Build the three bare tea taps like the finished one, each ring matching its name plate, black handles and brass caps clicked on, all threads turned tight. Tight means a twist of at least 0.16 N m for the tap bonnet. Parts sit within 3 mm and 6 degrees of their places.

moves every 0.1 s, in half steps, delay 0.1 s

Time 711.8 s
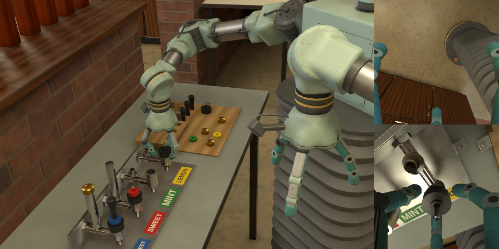C530 R467690537500600500597500525051t500467647i529517647m471517647e497621600 L542623407500600500450500587142t500582647i571459647m429459647e595581364

R503498500500366500500
R503496500500368500500
R503496500500368500500
R503496500500368500500
R503498500500366500500
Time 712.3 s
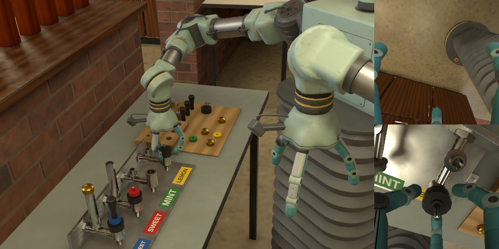C530 R467690537500600500533500594051t500467647i529517647m471517647e496617600 L542623407500600500450500587142t500582647i571459647m429459647e595581364

R501498501500366500500
R501498501500366500500
R501496501500366500500
R503496500500366500500
R503496500500366500500
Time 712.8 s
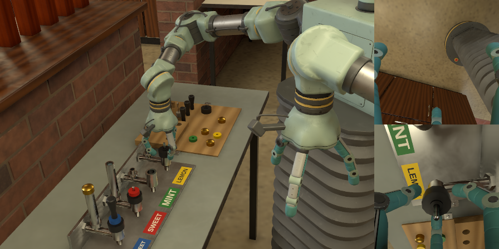C530 R467690537500600500440500580051t500467647i529517647m471517647e495614600 L542623407500600500450500587142t500582647i571459647m429459647e595581364

R503496500500366500500
R501496499500366500500
R503498500500374500500
R503498500500410500500
hold
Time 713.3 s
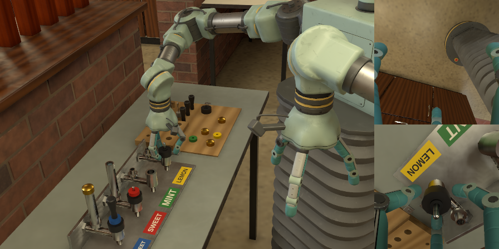C530 R467690537500600500400500495051t500467647i529517647m471517647e494611600 L542623407500600500450500587142t500582647i571459647m429459647e595581364

hold
hold
hold
R501498499500504500500t500505500i496498500m503498500
R501498499500506500500t500506500i495497500m504498500
R501498499500508500500t500506500i495497500m504498500
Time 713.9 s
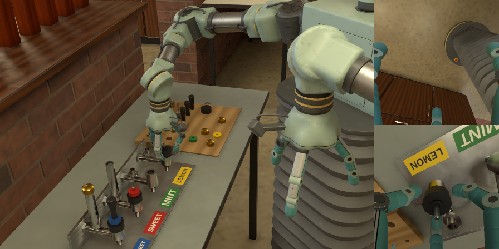C530 R467690537500600500403500475050t500468647i529517647m471517647e494610600 L542623407500600500450500587142t500582647i571459647m429459647e595581364

R503498500500516500500t500506500i495497500m504498500
R503498500500552500500t500501500i495497500m504498500
R503498500500592500500i495497499m504497500
R503498500500622500500t500503499i498499499m501499500
R503498500500634500500t500514495i486493494m512492495
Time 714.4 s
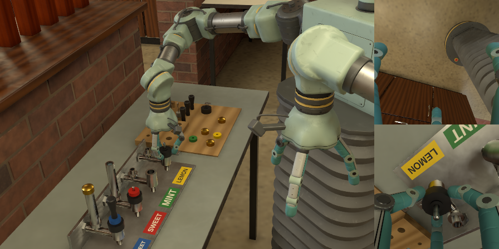C530 R467690537500600500400500501038t500473647i523512647m476514647e494611600 L542623407500600500450500587142t500582647i571459647m429459647e595581364

R503498500500638500500t500523490i474487486m524485487
R501498501500640500500t500529485i466482478m532480478
R501498501500640500500t500522490i473486485m525484485
R501498501500638500500t500519492i476488487m522485488
R503496500500638500500t500520491i474487486m523484487
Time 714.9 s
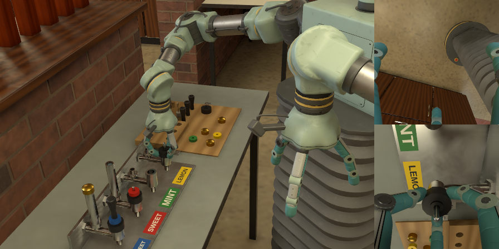C530 R467690537500600500447500585034t500476646i522512646m478514646e495615600 L542623407500600500450500587142t500582647i571459647m429459647e595581364

R504498501500638500500i476488487m522485488
R504498501500638500500
R504498501500638500500t500519492
R503496500501638499500t500522490i473486484m525483485
R503496500501640499500t500521490i474487485m523484486
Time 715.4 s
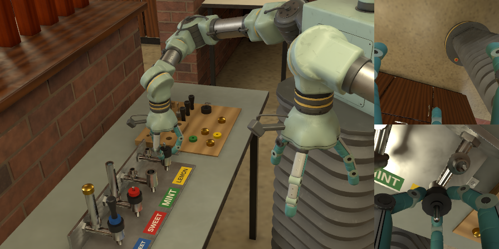C530 R467690537500600499544501590034t500475646i522512646m478514646e496618601 L541623407500600500450500587142t500582647i571459647m429459647e595581364

R504498498500640500500t500522489i473487484m525483485
R504498498500640500500t500521490i474487485m523484486
R504496498500638500500t500519491i476488487m522485487
R504496498500638500500t500522490i473486485m525483485
R504496498500638500500t500524488i470485482m528482482
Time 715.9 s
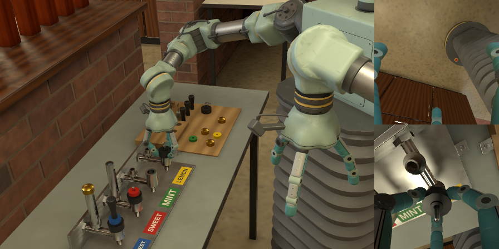C530 R467690537500600500600500509034t500475646i522512646m478513646e498622600 L542623407500600500450500587142t500582647i571459647m429459647e595581364

R503496497500638500500t500527486i468483479m530480479
R503498497500638500500
R503498497500638500500
R501496499500638500500
R501496499500638500500
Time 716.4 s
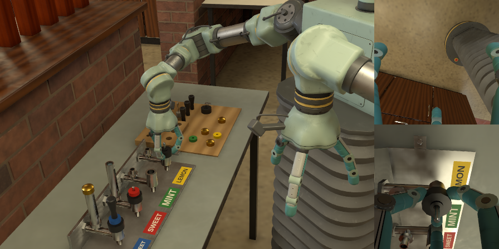C530 R467691537500600500561500421034t500476646i522511646m478513646e499628600 L542623407500600500450500587142t500582647i571459647m429459647e595581364

R501496499500640500500
R503496500500632500500i465487479m527478481
R504496498500596500500i462490478m523475481
Ri461496479m520469481
Ri462501481m518465481
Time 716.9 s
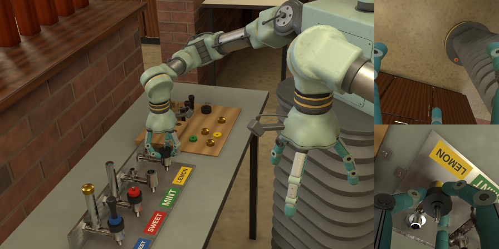C530 R468691537501600500471500404034t500476646i525501645m486522644e502634599 L541623407500600500450500587142t500582647i571459647m429459647e595581364

Ri462503482m516463481
R500494497499504501500t501526487i462505482m516461480
Rt501526487i461506482m515460480
Rt501526486i461508481m515459479
Rt501520490i469506487m517467482
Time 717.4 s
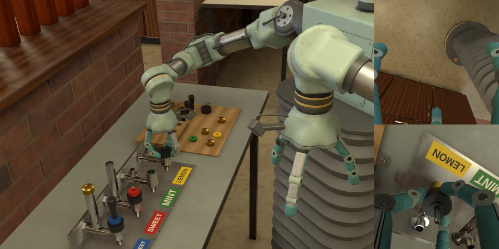C530 R468691537500600500465500406034t500476646i524501645m486523644e502634599 L542623407500600500450500587142t500582647i571459647m429459647e595581364

Rt500507497i489501497m507490496
R500492497t500499500i501500500m499500500
R501490499t500498500i502501500m498501500
R501488499t500497500i502503500m496501500
R503478500t500497500i502504500m496501500
R503468500t500492500i507512501m488499502
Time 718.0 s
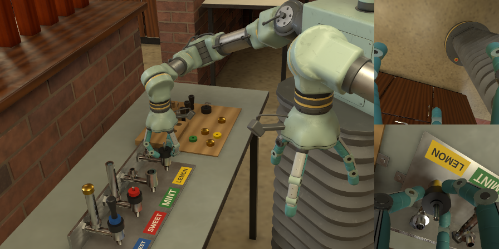C530 R467690537500600500464500407041t500472647i528501645m484524644e502634599 L541623407500600500450500587142t500582647i571459647m429459647e595581364

R501452501t500492500i505515501m488496502
R501444501t500495500i503512501m489495502
R501446501i500507501m494496501
R503456500i499503500
R503472500m498499500
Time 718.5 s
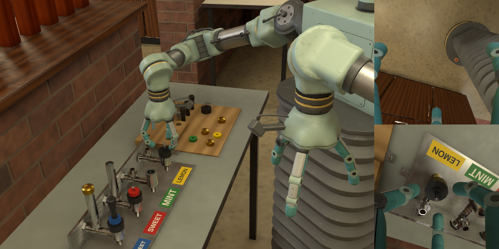C530 R467680537500600500464500407055t500464647i532516647m471519647e500630599 L542623407500600500450500587142t500582647i571459647m429459647e595581364

Ri499501500
Rm499499500
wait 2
Rt500498501i502501501m498501501
Rt500487503i511507503m488507503
Rt500473503i526515503m474515503
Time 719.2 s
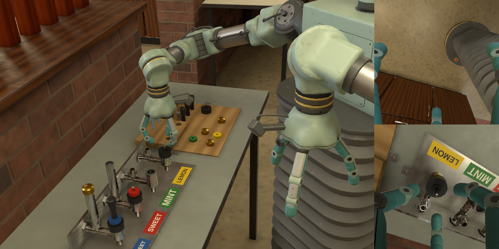C530 R467678537500600500464500407057t500463647i532518647m469518647e499628599 L542623407500600500450500587142t500582647i571459647m429459647e595581364

Rt500461500i534520500m465520500
Rt500468498i530517497m470517497
Rt500482497
Rt500491497
Ri503502499
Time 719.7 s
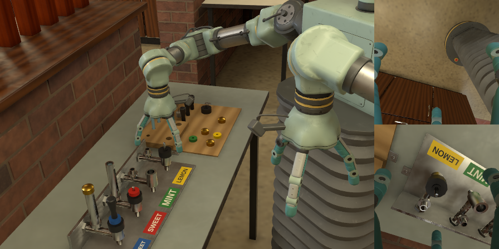C530 R467678537500600500464500407142t500422648i569540647m431540647e499628599 L542623407500600500450500587142t500582647i571459647m429459647e595581364

Rt500497499
hold
hold
R507490504500496500500t500512501i493496500m507496500
R510482510500490500500t500513500i490494500m510494500
R517480516500478500500t500512500i490494500
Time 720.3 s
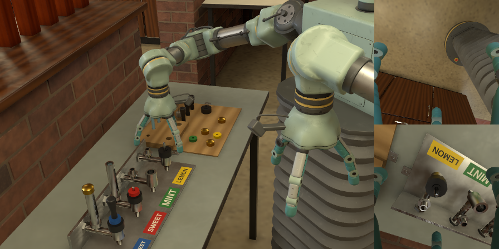C530 R467678537500600500464500407142t500420647i570540647m431540647e499628600 L542623407500600500450500587142t500582647i571459647m429459647e595581364

R523482525500468500500t500507499i491495499m509495499
R529488530500458500500t500505500i490494500m509495500
R534488534500454500500t500505500i490494500m509495500
R535490536500452500500t500505500i490494500m510494500
R535488536500452500500t500506500i490494500m510495500
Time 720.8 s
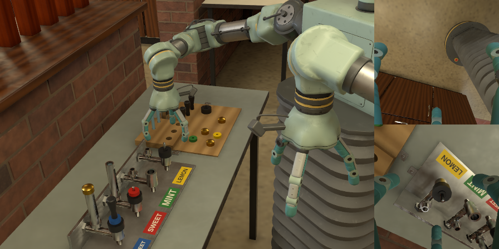C530 R472675542500600500487500401110t500436647i553531647m446531647e502622606 L542623407500600500450500587142t500582647i571459647m429459647e595581364

R535490536500452500500t500507500i490494500m510495500
R534490537500452500500t500508500i490494499m510494500
R534496537500454500500t500508500i490494495m510494496
R535504536500454500500t500509500i490494491m510494492
R535512536500452500500t500508500i488493487m510494488
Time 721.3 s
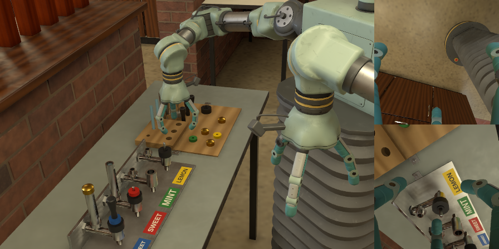C530 R478674550500600500522500402080t500446647i539522645m461523646e508613614 L542623407500600500450500587142t500582647i571459647m429459647e595581364

R535518536500452500500t500511496i490494490m510494489
R535520536500452500500t500512492i496498494m504498494
R535522536500452500500t500512489i497499498m503498497
R535522536500452500500t500512490m502499499
R535522536500452500500t500510497i493496498m505497497
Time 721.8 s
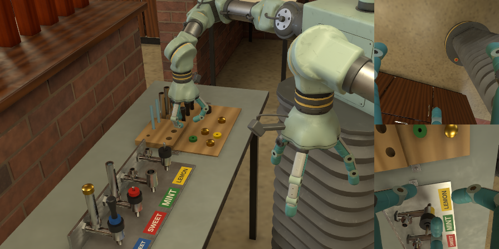C530 R485678558500600500555500416050t500463640i526515633m473516634e514602620 L542623407500600500450500587142t500582647i571459647m429459647e595581364

R534522537500452500500t500498502i499499500m501499499
R535524539500454500500t500498499m501500500
R535524536500454500500t500500496
R535524536500452500500t500504496
R535524536500452500500t500505498i493496497m508495497
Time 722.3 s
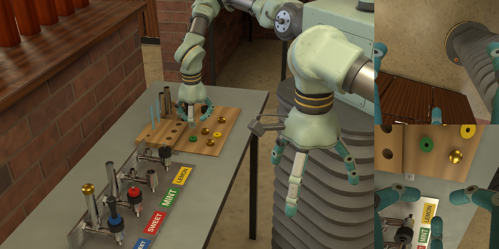C530 R492683566500600500580500440043t500468634i524514632m475515632e517591623 L542623407500600500450500587142t500582647i571459647m429459647e595581364

R535524536501452501500t500501500i501500500m500499500
R535526536501452501500
R535526536500452500500t500499500m496502501
R535526536500452500500
R535526536500454500500
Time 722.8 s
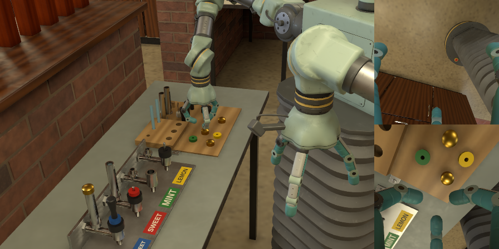C530 R499689573500600500596500473041t500471633i524514632m476514632e519584623 L542623407500600500450500587142t500582647i571459647m429459647e595581364

R535526536500452500500
R535526536500452500500
R535526536500452500500
R534526534500454500500
R532526533500458500500
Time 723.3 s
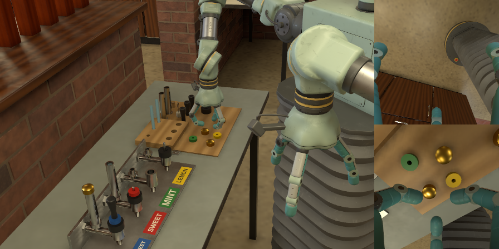C530 R505696581500600500600500508042t500471633i525514632m475514632e519581622 L542623407500600500450500587142t500582647i571459647m429459647e595581364

R528526529500462500500
R522528521500472500500
R514530511
R509524505500494500500
hold
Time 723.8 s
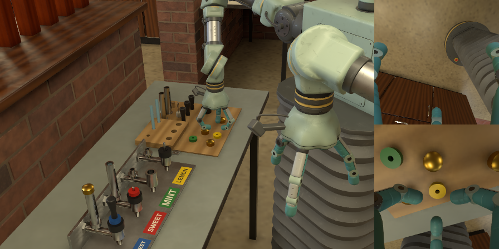C530 R510702587501600500595500533042t500471633i525514632m475514632e519583622 L542623407500600500450500587142t500582647i571459647m429459647e595581364

hold
hold
hold
R501510499
R501524499
R501538499
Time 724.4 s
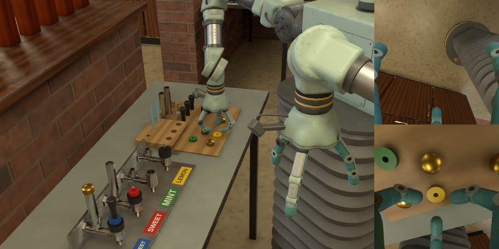C530 R510704587501600500594500533042t500471633i525514632m475514632e519585623 L542623407500600500450500587142t500582647i571459647m429459647e595581364

R501542499
R503530500
R503516500
hold
hold
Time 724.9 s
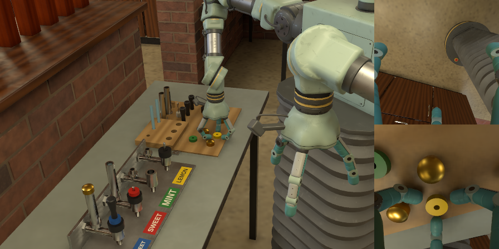C530 R510712587501600500594499533042t500471633i525514632m475514632e518593623 L541623407500600500450500587142t500582647i571459647m429459647e595581364

hold
Rt500507500i496498500m504498500
hold
Ri496498500m504498500
Rt500503500i496498500m504498500
Rt500502500i496498500m504498500
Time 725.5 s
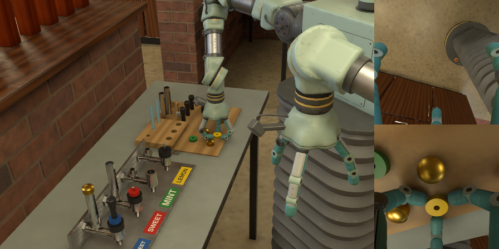C530 R510712587501600500594500533033t500477632i522512632m478512632e518593623 L542623407500600500450500587142t500582647i571459647m429459647e595581364

Rt500502500i496498500m504498500
Rt500503500i496498500m504498500
Rt500503500i500501500m500500501
Rt500500499i498499499m502499499
Rt500501498i495497497m505497497
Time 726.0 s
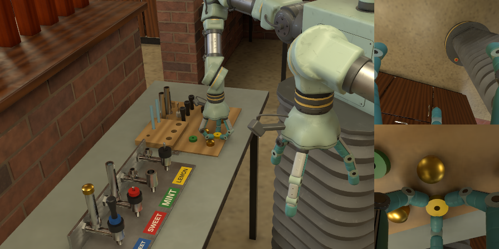C530 R510712587501600500594500533026t500480633i519511633m482511633e518593623 L542623407500600500450500587142t500582647i571459647m429459647e595581364

R501490499
R497474494t500503498m505497497
R485456481t500503499
R469444460
R452438441
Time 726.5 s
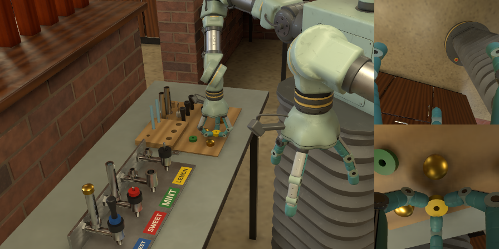C530 R509707585501600500594500533025t500479632i518509632m482510632e518590623 L542623407500600500450500587142t500582647i571459647m429459647e595581364

R440436427
R434436421
R430436417
R430438417
R430440417
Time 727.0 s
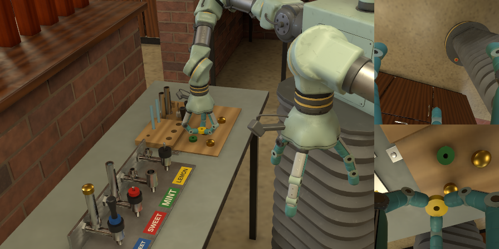C530 R495694569501600500594499533025t500480632i518509632m482510632e517593622 L541623407500600500450500587142t500582647i571459647m429459647e595581364

R430442417
R428442416
R427444414501500501500
R427448414
R430454417
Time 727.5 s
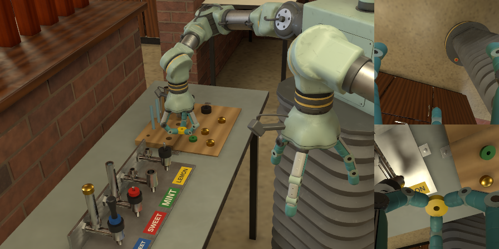C530 R479683551500600500594500533025t500480632i518509632m482510632e511614616 L542623407500600500450500587142t500582647i571459647m429459647e595581365

R436460423
R450476439500500500500
R471500461
R487514482
hold
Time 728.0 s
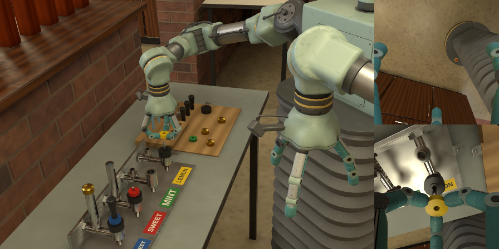C530 R468678537501600500594499533025t500480632i518509632m482510632e499624601 L541623407500600500450500587142t500582647i571459647m429459647e595581364

hold
hold
hold
R503500500
R501502501
R501510501
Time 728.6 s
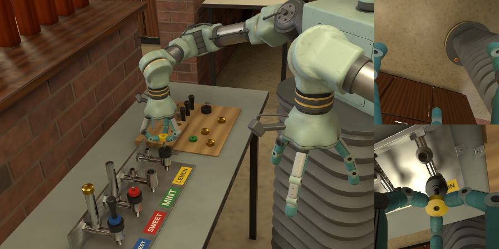C530 R467679537500600500594500533025t500480632i518509632m482510632e499625600 L542623407500600500450500587142t500582647i571459647m429459647e595581364

R501518501
R503520500
R503520500
R503524500
R503534500
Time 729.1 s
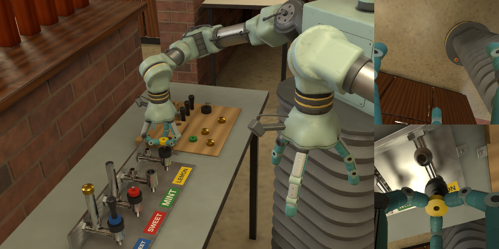C530 R467683537500600500594500533025t500480632i518509632m482510632e499627600 L542623407500600500450500587142t500582647i571459647m429459647e595581364

R503532500
R503522500
hold
hold
hold
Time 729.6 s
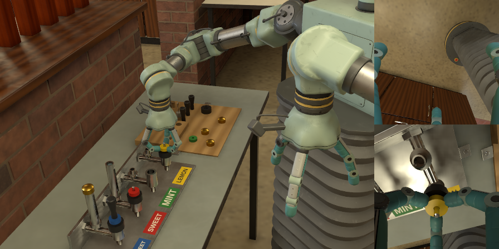C530 R467689537500600500594500533024t500480632i518509632m482510632e500630600 L542623407500600500450500587142t500582647i571459647m429459647e595581364

Rt500502499i496499498m504498498
R501496501t500501500i499500500m501499500
R503494500t500499500i501500500m499500500
R503492500t500498500i502501500m498501500
R503480500t500496500i503502500m497502500
R501468501t500495500i504502500m496502500
R501460501t500493500i506504500m494504500
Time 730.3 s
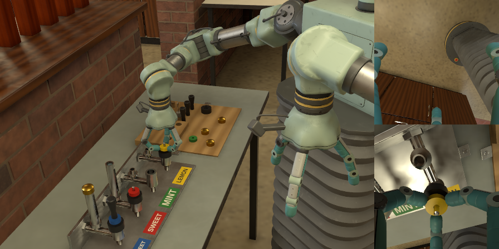C530 R467687537500600500594500533030t500477632i520511632m480511632e500629600 L542623407500600500450500587142t500582647i571459647m429459647e595581364

R503462500
R503472500
hold
R503494500
hold
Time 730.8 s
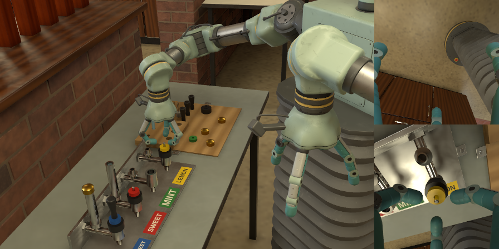C530 R467682537500600500594500533043t500470632i525514632m474515632e499626600 L542623407500600500450500587142t500582647i571459647m429459647e595581364

hold
Rt500498502i502502502m498501502
Rt500488510i512507510m489507510
Rt500473515i528517516m472516516
Rt500458513i537522513m463522513
Rt500462506i534520505m466520505
Rt500474500i522512499m478513499
Rt500487498
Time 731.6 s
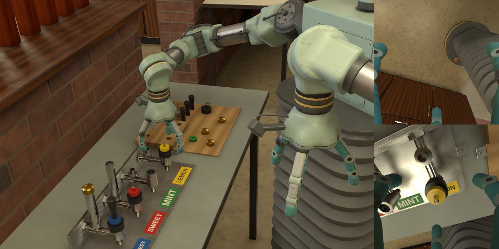C530 R467682537500600500594500533124t500431649i561535649m439535649e499626600 L542623407500600500450500587142t500582647i571459647m429459647e595581364

hold
Rt500498499
R504492507500502500500t500509500i493496500m507495500
R506486520500506500500t500513500i489494500m511494500
R510482548500516500500
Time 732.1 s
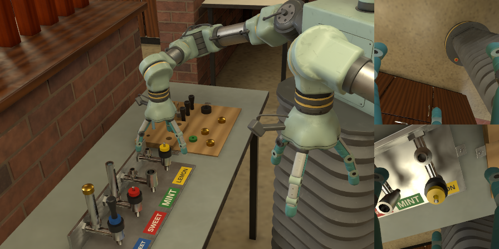C530 R468681538500600500594500533139t500423647i568539647m433539648e499626600 L542623407500600500450500587142t500582647i571459647m429459647e595581364

R515486577500526500500t500508499i492495499m508495499
R523492607500536500500t500505499i491495499m508495499
R525496625500542500500t500505500i491495500m509495500
R526498635500546500500t500505500i490495500m510494500
R525500637500548500500t500507500i489494500m510494500
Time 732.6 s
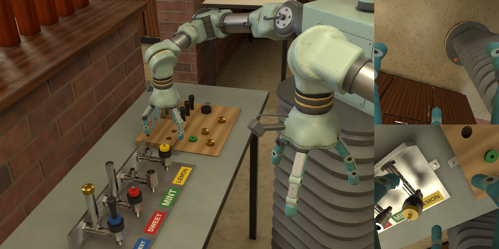C530 R470680557500600500599500511109t500435647i553530647m447531647e508616613 L542623407500600500450500587142t500582647i571459647m429459647e595581364

R526502635501548501500t500508500i490494500m510494500
R525502634501548501500t500508500i490494500m510494500e539346520
R525504634500548500500t500508500i490494500m510494500e540374510
R526506635499546501500t500508500i490494500m510494500
R527512638499546501500t500508500i489494500m510494500
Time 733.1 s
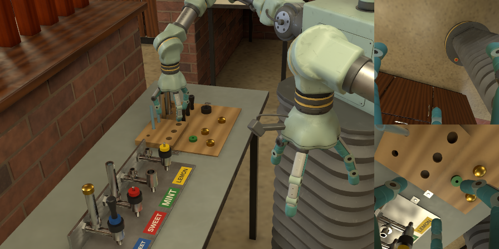C530 R475681586501600500597499476079t500447647i538522647m461522647e519583622 L542623407500600500450500587142t500582647i571459647m429459647e595581364

R525512637501546501500t500510500i489494500m511494500
R523516629500544500500t500512500i489494500m511494500
R523520615500540500500t500512500i495497500m506497500
R518530586500530500500t500512500i495497500m505497500
R511538549t500512500m503498500
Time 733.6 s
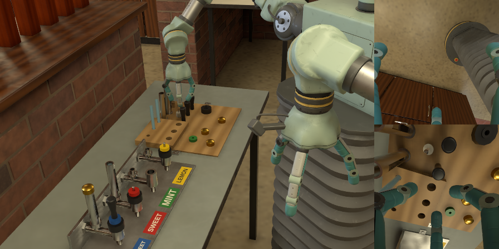C530 R479685613500600499584499446048t500463647i525515647m474515647e525574624 L542623408500600500450500587142t500582647i571459647m429459647e595581365

R506538517t500502500i496497499m504497499
R504524501t500504498i491495497m509495497
Rt500501500i499499500m501499500
R503498500501500501500t500506499i497498499m504498499
Rt500501501i504502501m496502501
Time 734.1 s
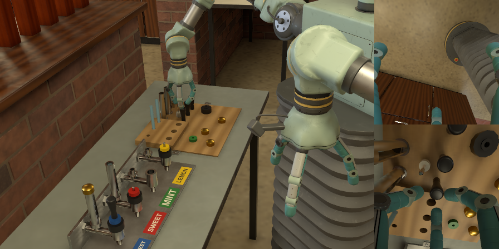C530 R480691617500600500582500442033t500471646i519511646m481511646e524578624 L541623407500600500450500587142t500582647i571459647m429459647e595581364

Ri500501500m500501500
Rt500501501i503502501m497502501
R503506500
R503520500t500502500
R503534500
R501544499
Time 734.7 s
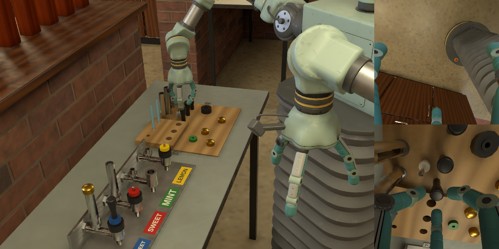C530 R480692618500600500582500442035t500474647i522513646m478513646e524578624 L542623407500600500450500587142t500582647i571459647m429459647e595581365

R503540500
hold
R503508500
hold
hold
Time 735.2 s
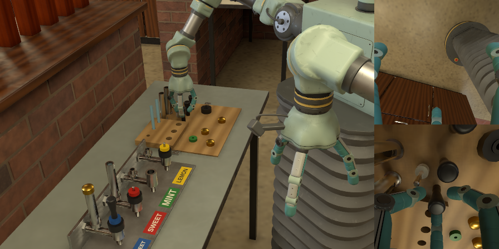C530 R480700618500600500582500442035t500474647i522513646m478513647e522584624 L541623407500600500450500587142t500582647i571459647m429459647e595581365

hold
Rt500505500i496498500m504497500
hold
Rt500505500i496497500m504497500
Rt500505500i496497500m505498500
